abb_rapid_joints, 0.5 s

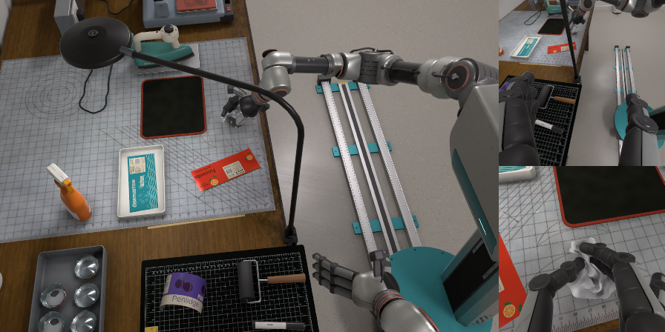R joints 27 50 -13 89 -142 71 -75, 669 -500 50, 60 -17 -78, -16 -98 9, 2, tips 0 -4 141, 23 6 145, 0 16 144, -23 104 128. L joints 40 38 -13 118 -86 88 -122, 461 135 294, 17 -81 -56, -99 -12 -12, 126, tips 0 76 145, 23 -74 147, 0 -74 147, -23 -74 147. Torso joints 617. Camera 708 529 1281, -5 -56 -83, -99 12 -2
T_ROB_R: MoveAbsJ [27.3,50.0,-12.8,89.0,-142.2,70.8,-74.7], vmax, fine, tool0;
T_ROB_R: g_MoveTo 2.2;
T_ROB_R: Set_thumb [0.0,-4.0,141.3];
T_ROB_R: Set_index [23.0,5.6,144.7];
T_ROB_R: Set_middle [0.0,15.9,143.9];
T_ROB_R: Set_ring [-23.0,103.9,127.9];
T_ROB_L: MoveAbsJ [40.1,37.6,-12.9,117.9,-86.1,88.3,-122.0], vmax, fine, tool0;
T_ROB_L: g_MoveTo 126.1;
T_ROB_L: Set_thumb [0.0,75.8,144.9];
T_ROB_L: Set_index [23.0,-74.1,146.5];
T_ROB_L: Set_middle [0.0,-74.1,146.5];
T_ROB_L: Set_ring [-23.0,-74.1,146.5];
Set_torso [616.7];

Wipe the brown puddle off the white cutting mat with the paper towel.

T_ROB_R: MoveAbsJ [24.2,50.7,-12.6,88.4,-142.1,67.4,-74.6], vmax, fine, tool0;
T_ROB_R: g_MoveTo 0.0;
T_ROB_R: Set_thumb [0.0,1.8,138.6];
T_ROB_R: Set_index [23.0,4.1,143.6];
T_ROB_R: Set_middle [0.0,0.7,137.1];
T_ROB_R: Set_ring [-23.0,103.9,128.0];
T_ROB_L: MoveAbsJ [40.1,37.6,-12.9,117.9,-86.1,88.3,-122.1], vmax, fine, tool0;
